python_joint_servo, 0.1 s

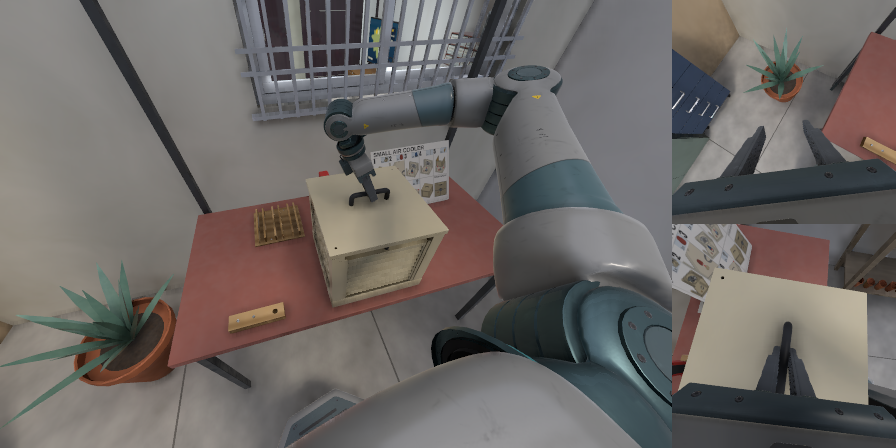R joints 105 50 -110 107 -92 101 158, 557 -394 337, -9 -39 -91, -98 22 1, 16. L joints 106 89 -98 137 -107 88 72, 460 484 374, 38 18 -91, 42 -91 0, 69. Torso joints 768. Base. Camera 124 -38 777, 61 -33 -72, -47 -88 0
right.servo_j([1.838, 0.867, -1.923, 1.873, -1.601, 1.769, 2.752])
right.gripper.move(0.016)
left.servo_j([1.857, 1.549, -1.710, 2.386, -1.876, 1.532, 1.262])
left.gripper.move(0.069)
torso.move(0.768)
base.move(0.000, 0.000, 0.000)

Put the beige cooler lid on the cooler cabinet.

right.servo_j([1.828, 0.865, -1.926, 1.875, -1.608, 1.765, 2.758])
right.gripper.move(0.000)
left.servo_j([1.857, 1.551, -1.711, 2.386, -1.876, 1.531, 1.261])
